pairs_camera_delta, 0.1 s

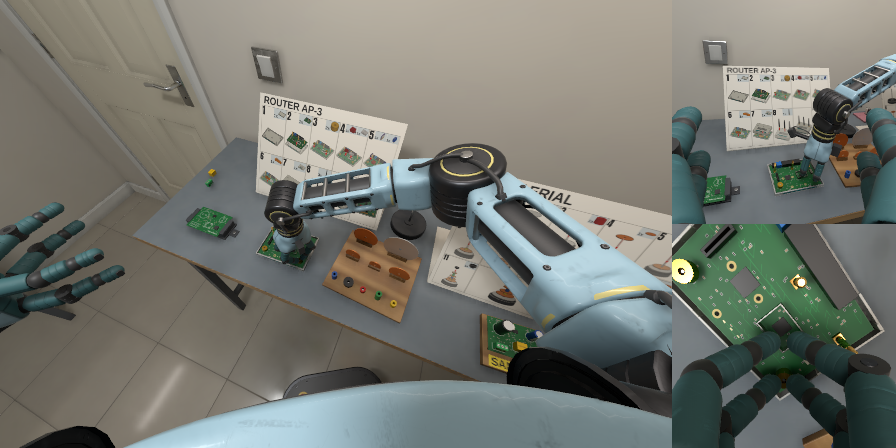R -106 76 651, -4 52 85, 85 -43 30, 4, tips 19 -10 131, 19 10 131, -19 9 131, -19 -10 131. L -340 23 323, 59 -61 52, 80 44 -40, 112, tips 19 66 131, 19 -66 131, -19 -66 131, -19 66 131. Base. Camera 1457, 0 -58 -81

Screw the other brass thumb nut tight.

R: position x=+12 y=+0 z=+5 rotation rx=+0.4 ry=+22.5 rz=+31.8 grip=+1 thumb thumb_x=+0 thumb_y=+0 thumb_z=+0 index index_x=+0 index_y=+0 index_z=+0 middle middle_x=+0 middle_y=-1 middle_z=+0 ring ring_x=+0 ring_y=-1 ring_z=+0 | L: position x=+0 y=-1 z=+1 rotation rx=+0.0 ry=-0.1 rz=+0.1 | base forward=+0 left=+0 turn_left=+0.0
